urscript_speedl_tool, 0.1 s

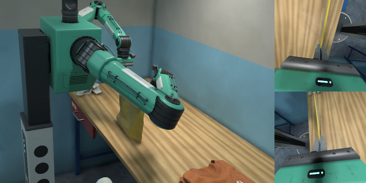R 77 613 1472, -35 71 61, 89 4 46, 3. L -47 609 1714, 2 99 -14, -89 -4 -45, 3. Base. Camera 1696, 2 37 93, 100 -6 0

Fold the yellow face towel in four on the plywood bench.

speedl(in_tool([-0.040, 0.024, 0.037, 0.09, 0.01, 0.08]), a=5) # right
rq_move(244) # right
speedl(in_tool([0.000, -0.020, 0.054, -0.11, 0.01, -0.06]), a=5) # left
rq_move(248) # left
set_base([0.000, 0.000, 0.00])
